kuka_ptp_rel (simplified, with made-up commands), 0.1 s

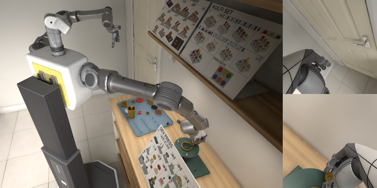R joints -24 99 -31 82 -115 4 -125, 321 -748 116, -1 0 -100, 83 -56 -1, 19, tips 15 31 134, 26 65 135, 7 67 135, -11 43 71. L joints 97 47 -71 91 -112 93 -97, 662 82 488, 0 0 -100, -94 -35 0, 104, tips 9 10 133, 25 -112 135, 6 -113 135, -11 -113 131. Torso joints 924. Base. Camera -554 -843 1083, 70 40 -59, 49 -87 1

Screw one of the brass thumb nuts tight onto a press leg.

R: PTP_REL {A1 -2.41, A2 -1.46, A3 5.08, A4 1.08, A5 -4.88, A6 3.55, A7 4.35}
R: GRIP(2.9)
R: SET_thumb({thumb_x 0.2, thumb_y 2.1, thumb_z -0.8})
R: SET_index({index_x -0.5, index_y -1.3, index_z -0.3})
R: SET_middle({middle_x 0.0, middle_y -1.6, middle_z -0.8})
L: PTP_REL {A1 0.01, A2 -0.01, A3 0.01, A4 -0.13, A5 0.02, A6 -0.03, A7 -0.12}
SET_base({forward 0.1, left 0.1, turn_left 0.08})
